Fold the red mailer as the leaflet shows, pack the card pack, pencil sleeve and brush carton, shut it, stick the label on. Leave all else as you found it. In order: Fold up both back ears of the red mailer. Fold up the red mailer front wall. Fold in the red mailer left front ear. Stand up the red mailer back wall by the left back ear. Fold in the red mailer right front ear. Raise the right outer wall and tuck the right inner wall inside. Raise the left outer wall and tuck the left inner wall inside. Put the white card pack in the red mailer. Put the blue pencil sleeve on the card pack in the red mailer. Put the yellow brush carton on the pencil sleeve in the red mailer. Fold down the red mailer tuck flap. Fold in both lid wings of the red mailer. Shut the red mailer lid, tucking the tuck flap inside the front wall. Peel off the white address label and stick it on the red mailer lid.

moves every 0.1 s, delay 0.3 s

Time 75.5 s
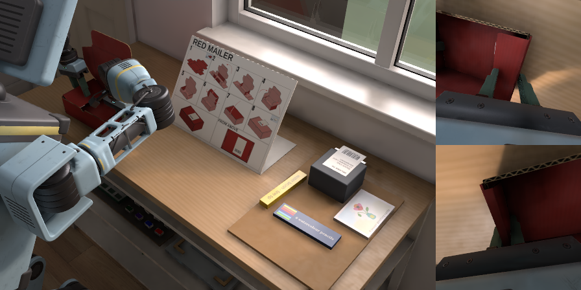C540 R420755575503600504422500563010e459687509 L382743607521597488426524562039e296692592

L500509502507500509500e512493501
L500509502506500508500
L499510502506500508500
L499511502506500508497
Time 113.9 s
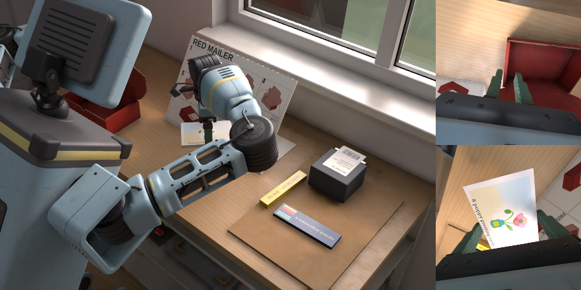C540 R490722524500600500492500600104e521669451 L415719574504600504431500573024e339678581

B493538505
B494537505
B494536504
B494535504
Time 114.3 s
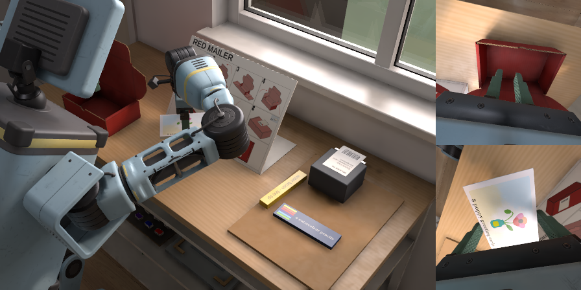C540 R474722534500600500491500600104e506669462 L398719583504600504430500572024e322678589

B494534504
B495532504
B495529503
B496526503
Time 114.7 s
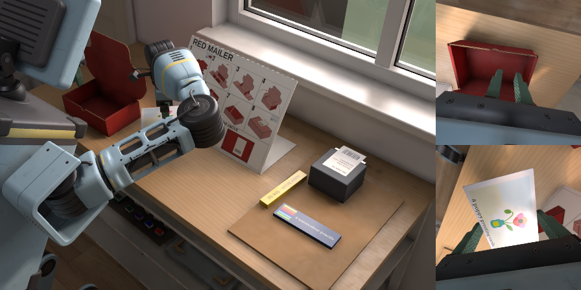C540 R459722543500600500490500599104e492669471 L383720591504600504429500571024e307678596

B496525503
B496523503
B496520502
B497517502
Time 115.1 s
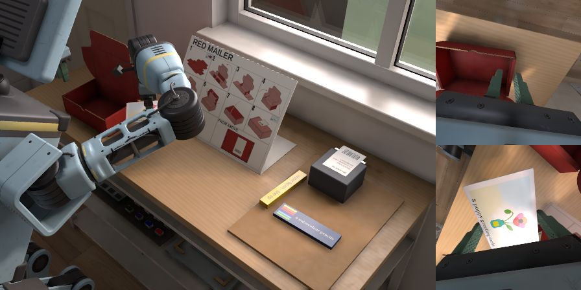C540 R448722550500600500489500599104e480669479 L371719597504600504429500570024e294678602

B498514502
B499511502
B499508501
B499505500
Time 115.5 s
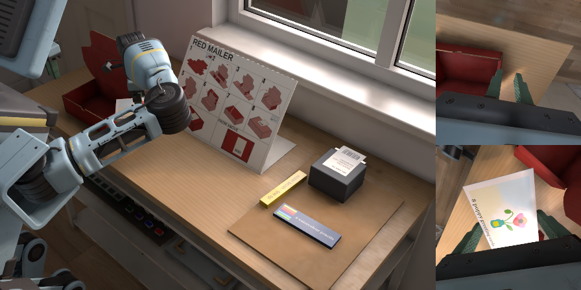C540 R439722555500600500488500599104e471669485 L361719601504600504428500570024e283678606

hold
hold
hold
hold
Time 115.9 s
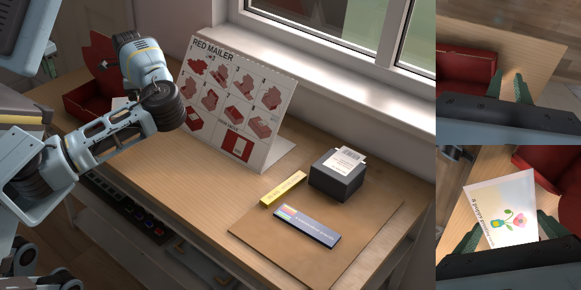C540 R437722556500600500488500599104e469669486 L359719603504600504428500569024e281678607

hold
R489501503500505500500 L494502509498499500493
R477504507500510500500 L488505520497497499483
R463507514500516500500 L482508531495496499500
R455508520500520500500 L479509535494495499495
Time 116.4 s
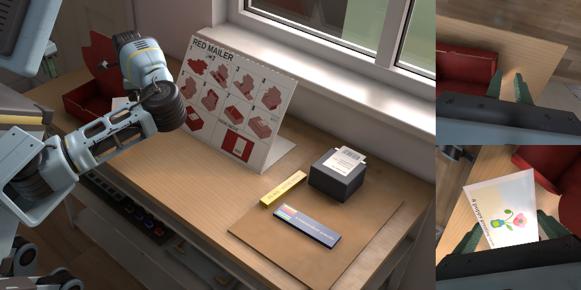C540 R437722556500600500488500599104e469669486 L359720603504600504428500569024e281678607

R454509526500522500500e472496538 L483507529495496499500
R456509531501523500500e469498538 L489505519496497499500
R459509534501522500500e465500538 L495502509
R461509536501522500500e462503537
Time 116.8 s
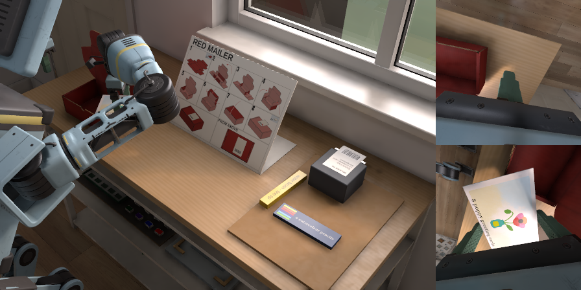C540 R423724562500600500509500600104e463669496 L353722614505600498424505565000e274682606

R467509539501522500500e461506534
R475508540501520501500e461508531
R483506532501515501500e468506523
R490503521501510500500
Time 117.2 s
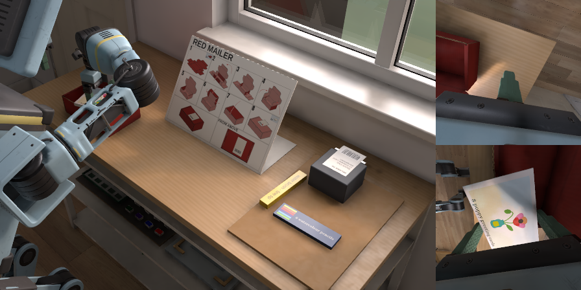C540 R405728576501600500542500591104e448669512 L350724619506600494423508563000e272683606

R497501510
R500500503500501500500
hold
hold
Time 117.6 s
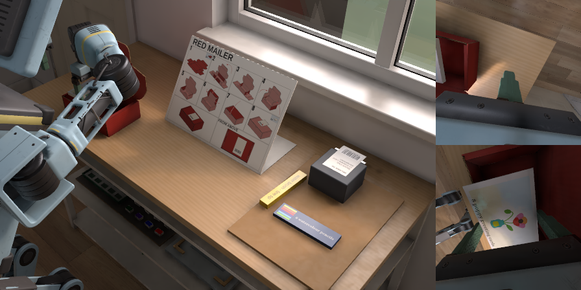C540 R396731589500600500562500579104e434672522 L350724619506600494423508563000e272683606

R500500500501500500500
hold
R502502502
R505508504
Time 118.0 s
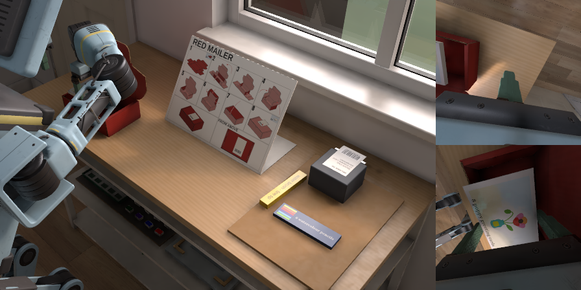C540 R396731590500600500563500578104e433672523 L350723619506600494423508563000e272683606

R507517506499501500500
R507526506
R505531505
R502532502
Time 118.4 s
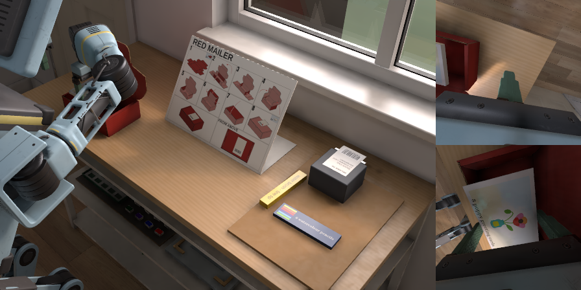C540 R397734591500600500563500578104e433674523 L350723619506600494423508563000e272683606

R501529500
R500525500e500509500
R500518500e499507501
R500511500e499504501
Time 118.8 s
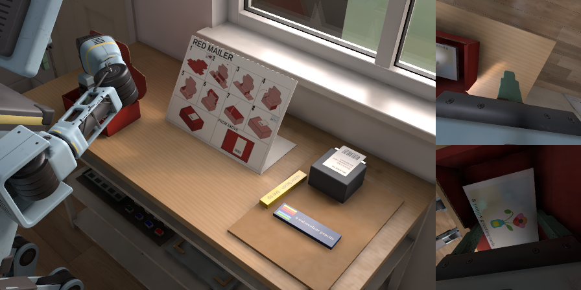C540 R399745593500600499564501577104e433681524 L350724619506600494423508563000e272683606

R500506500500500500503e500503500
hold
hold
hold
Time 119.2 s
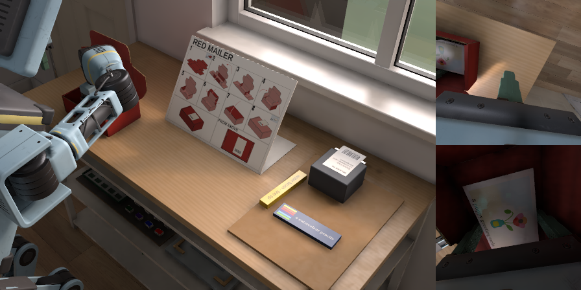C540 R399754593500600499563501577104e433684525 L350723619506600494423508563000e272683606

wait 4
R501500500
hold
hold
hold
R500488500 L496500496
R500473499 L493500492
R502457495 L492500491
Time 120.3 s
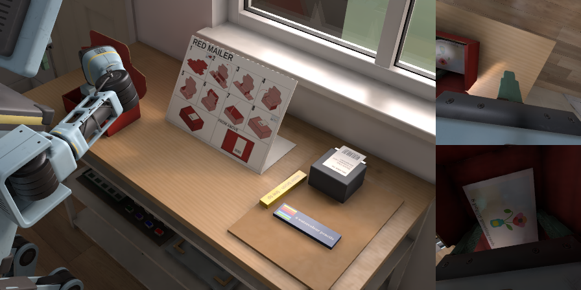C540 R399754593500600500563500577107e433685525 L350723619506600494423508563000e272683606

R505451489 L493500492
R515459475e526470478
R524474461500500500497 L499500499
R533488455
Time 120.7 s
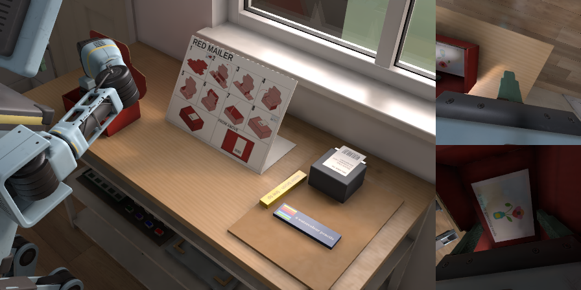C540 R400741591500600500563500577107e436676522 L347724616506600494423508563000e269684605

R538498455499499500497
R544502459
R548503462499499501497e536500457
R549502464e532500455
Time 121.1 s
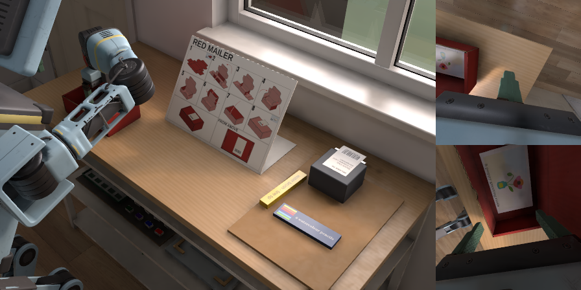C540 R409731578500600501563499577104e449670512 L347724615506600494423508563000e268683604

R549501465499499500497e528502455
R549501465e524504456
R549502465500500500497e521504454
R549502465500500500500
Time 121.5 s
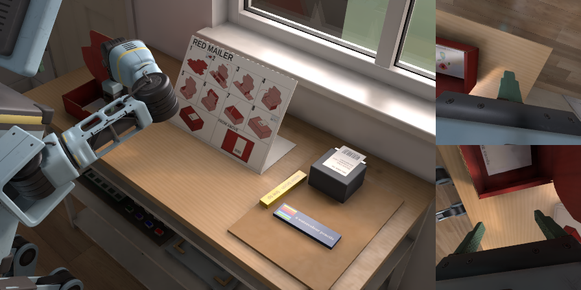C540 R429731561500600500562500578098e465670493 L347724616506600494423508563000e268683605

R549501465500499500497
R549501465499499500500
R549501465499499500497e508507459
R548501466e505505461
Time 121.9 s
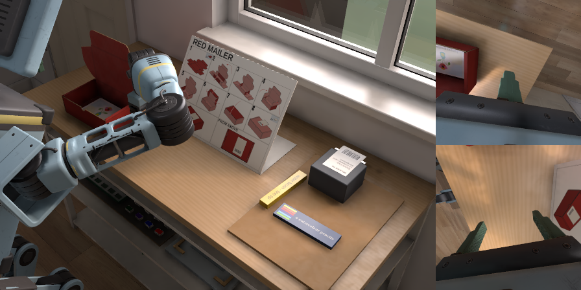C540 R450732547500600501562500579092e474672473 L347724616506600494423508563000e268684605

R549501465500499500497e503506462
R549502465e501506465
R549501465500500500497 Le500497500
R549500466
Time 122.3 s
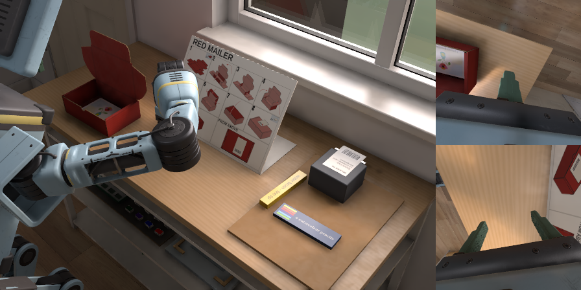C540 R471732532500600500560500580086e478675455 L347723616506600494423508563000e268683605

R549501466499499499497
R548502465
R548501466500499500497
R549501466
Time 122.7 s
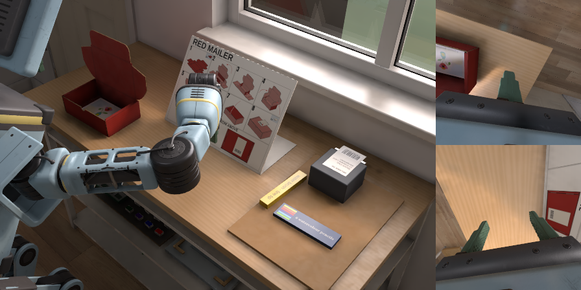C540 R495733515500600500560500580077e478679439 L347723616506600494423508563000e268683604

R550501468500499500497
R551501475e501499508
R549501483500499499497e503496519
R539500490 L500500500
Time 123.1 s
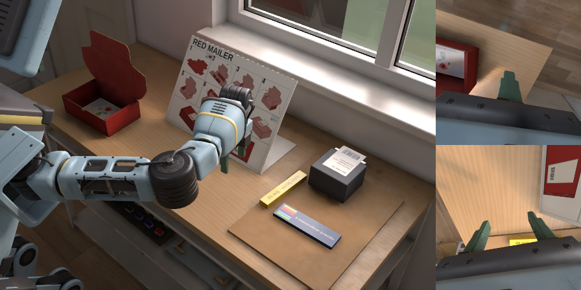C540 R513733503499600500559500581074e478681435 L346724616506600494423508563000e268683604

R525500495
R511499499
hold
hold
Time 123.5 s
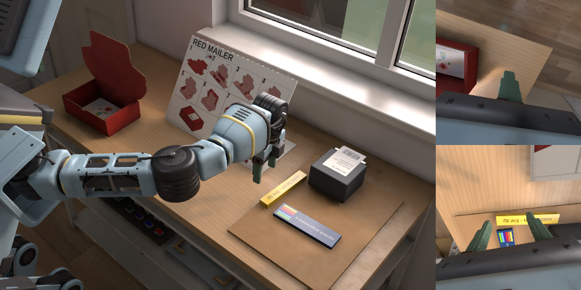C540 R534734494499600500558500581068e479680440 L347724616506600494423508563000e268683604

R500500501
hold
B501495497
B502488492
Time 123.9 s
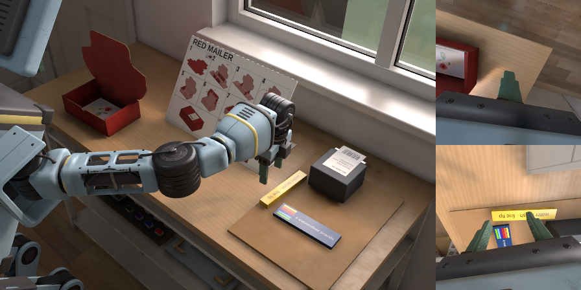C540 R536733494500600500558500582068e479680443 L346723615506600494423508563000e268683604

B504480487
B505473483
B506470481
B506470481
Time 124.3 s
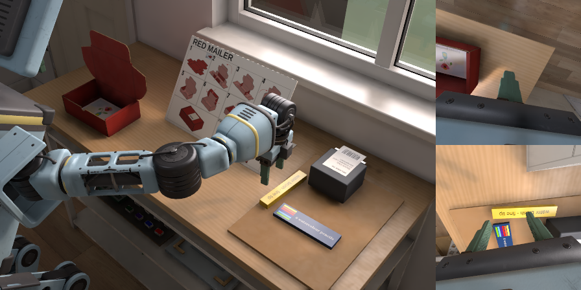C540 R538733491500600500559500581068e480680440 L349724615506600494423508564000e271683604

B505473483
B504478486
B503486490
B501494496
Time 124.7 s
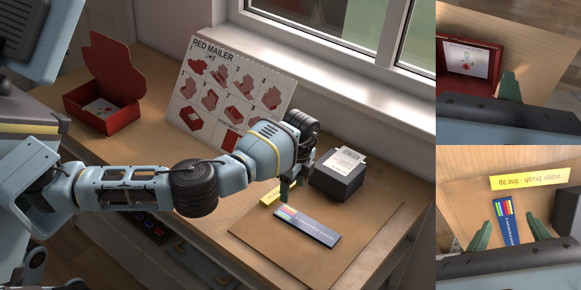C540 R551734474500600500563500578068e490680427 L369723608505600494427508568000e290683602

hold
hold
hold
hold
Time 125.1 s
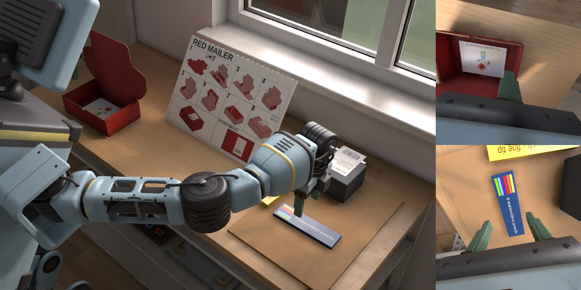C540 R557734464500600500565500576068e494680419 L379723603505600494429508570000e300683600

hold
hold
hold
R497504504
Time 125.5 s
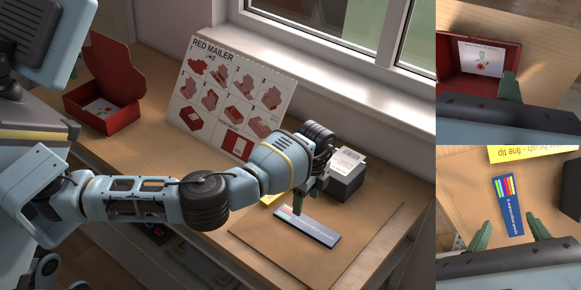C540 R556733465500600500565500576068e494680419 L379723604505600494429508570000e300683600

R494508508
R491516510
R490522510
R492520508
R495512505
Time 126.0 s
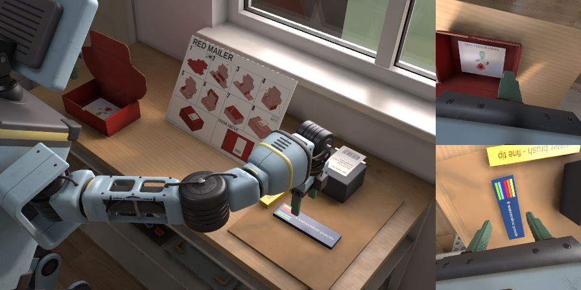C540 R555735467500600500565500576068e494681419 L379723604505600494429508570000e300683600

R497506502
hold
hold
hold
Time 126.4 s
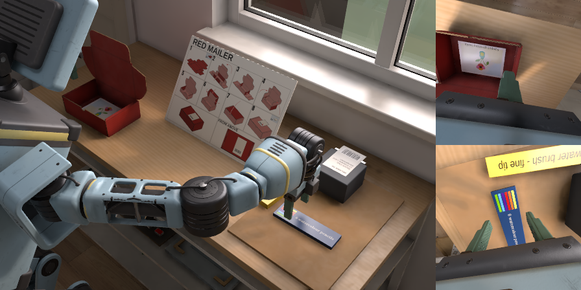C540 R552743470500600500565500576068e494684418 L379723604505600494429508570000e300683600

R504502497
R509505493
R513509490
R515512488500500500497
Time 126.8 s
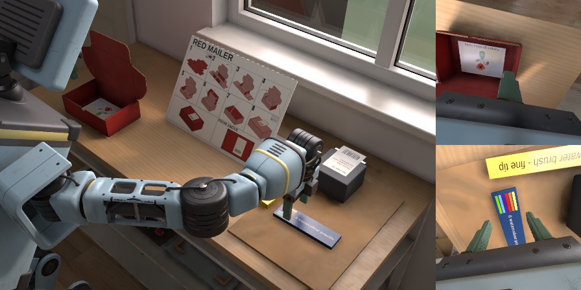C540 R551743470500600500565500576068e494684418 L379723604505600494429508570000e300683600

R514515489
R510517492
R506514496
R502510499
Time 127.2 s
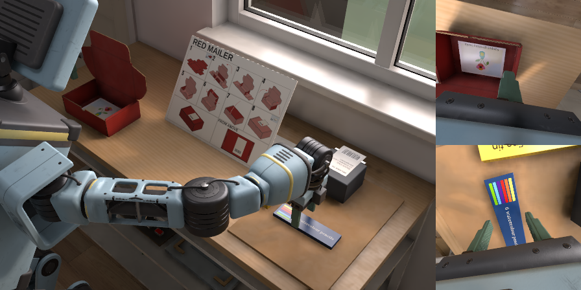C540 R557747465500600500565500576065e495686420 L379723604505600494429508570000e300683600

R500505500
hold
hold
R500500500500500500497
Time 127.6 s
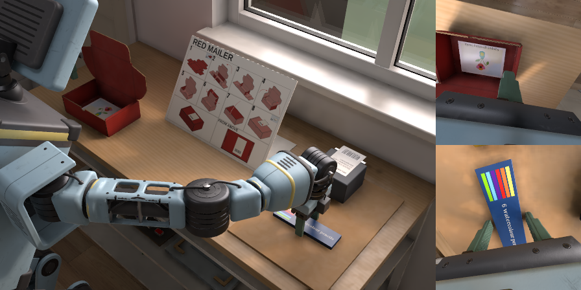C540 R559753464500600500565500576065e495688422 L379723604505600494429508570000e300683600

R500500500500500500496
hold
R500500500500500500497
hold
R500500500500500500497
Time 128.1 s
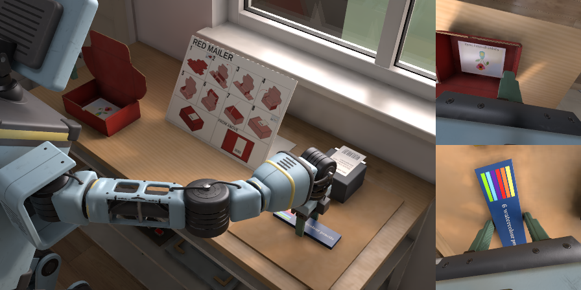C540 R559753464500600500565500576061e495688422 L379723604505600494429508570000e300683600

hold
R500500500500500500497
hold
R500500500500500500497
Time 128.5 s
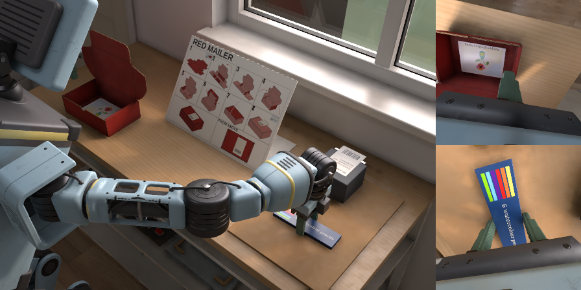C540 R559753464500600500565500576055e495688422 L379723604505600494429508570000e300683600

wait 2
R500498500
R500489500
R500477500e499489498
R499464500e499482498
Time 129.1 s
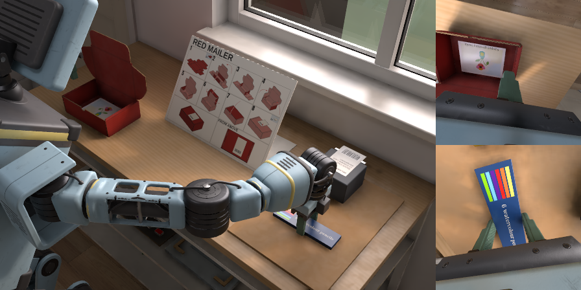C540 R559753464500600500565500576051e495688422 L379723604505600494429508570000e300683600

R499456500
R499463500
R500476500
R500490500
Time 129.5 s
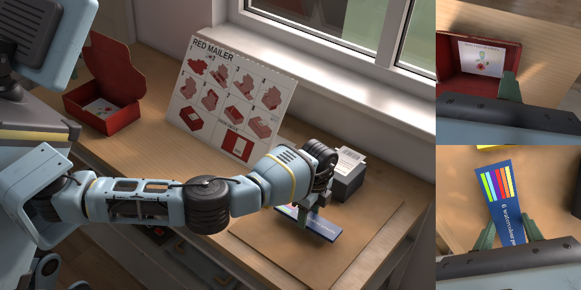C540 R559744464500600500565500576051e495684421 L379724604505600494429508570000e300683600

hold
R500500500
hold
hold
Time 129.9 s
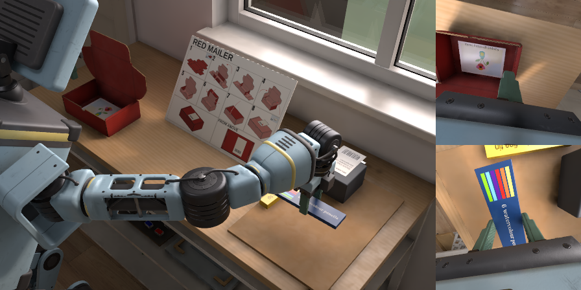C540 R559733464500600500565500576051e495680421 L379723604505600494429508570000e300683600

B499505503
B498512507
B497520512
B496527516
B495531519
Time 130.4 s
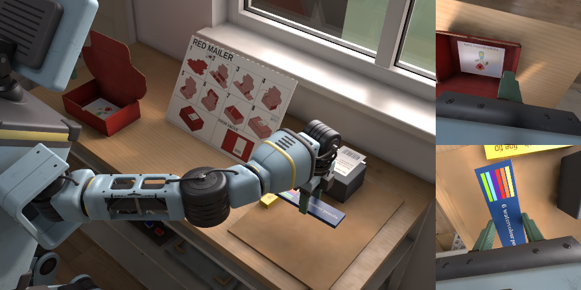C540 R558733465500600500565500576051e494680422 L377723604505600494429508570000e299683600

B495530519
B496528517
B497523514
B498516509
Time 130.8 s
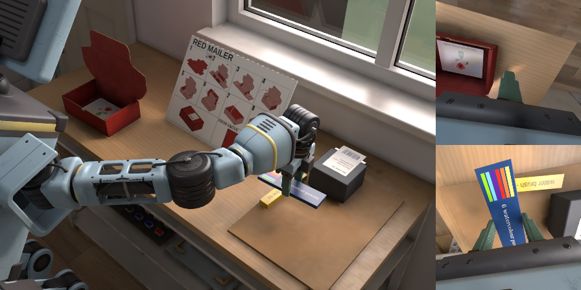C540 R548733482500600500561500579051e487680434 L360724612506600494425508566000e284683603

B499507505
hold
hold
hold
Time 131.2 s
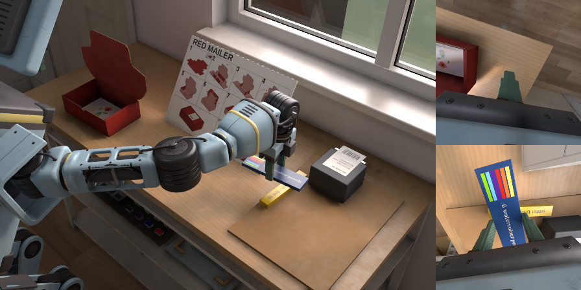C540 R539732495500600500558500581051e479680446 L346724617506600494423508563000e269683606

hold
hold
hold
hold
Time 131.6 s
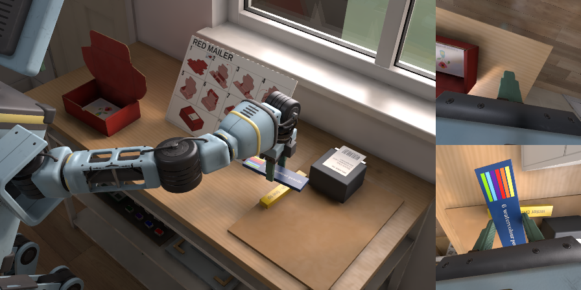C540 R540733494500600500558500581051e479680446 L347723617506600494423508563000e269683606

R488498504
R475496508
R460493513
R450491516500501500500
R445490518
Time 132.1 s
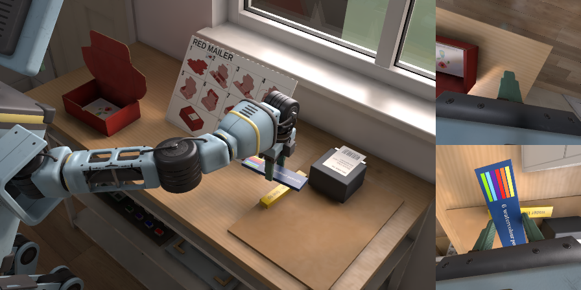C540 R538733495500600500558500581051e479680445 L347723617506600494423508563000e269683606

R443490519500501501500e497496488
R443490519e498494494
R443491520500501501500e499494499
R445494525e501495508
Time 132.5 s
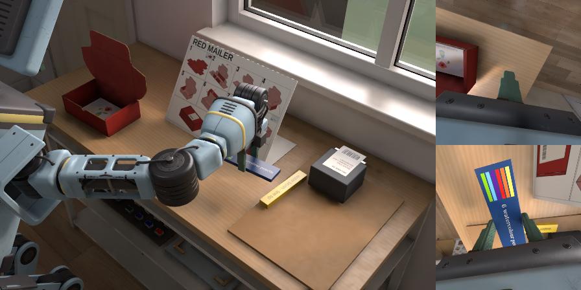C540 R518729501501600500559499581051e478680435 L347723617506600494423508563000e269683606

R447496529e502492517
R449498533500501501500
R449498535
R450499535500501500500
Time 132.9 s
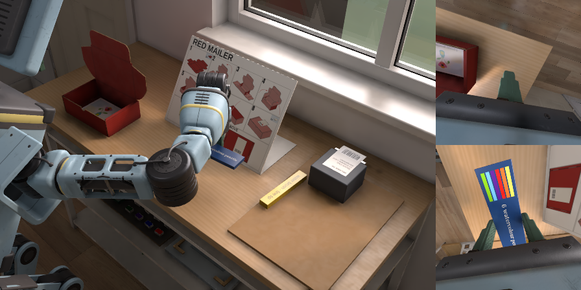C540 R494725510501600500560499580051e477678435 L347723617506600494423508563000e269683606

R450500534e499487538
R451499535
R451499535
R450500534500501501500
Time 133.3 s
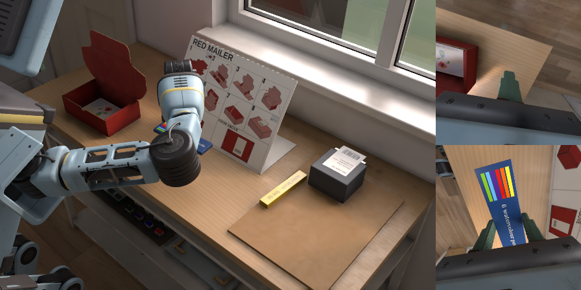C540 R472725524500600500561500580051e478674447 L347723617506600494423508563000e269683606

R450499535e489490546
R451499535500501500500e485489547
R451499535e481490548
R452501536e478494548
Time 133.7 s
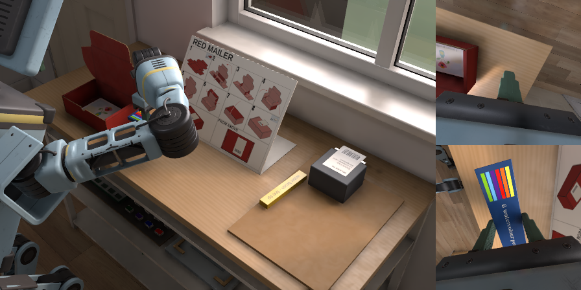C540 R450724539500600500561500579051e476670466 L347723617506600494423508563000e269683606

R454502538501500500500e474497549
R458505541501501500500e471499547
R460507545
R463509546
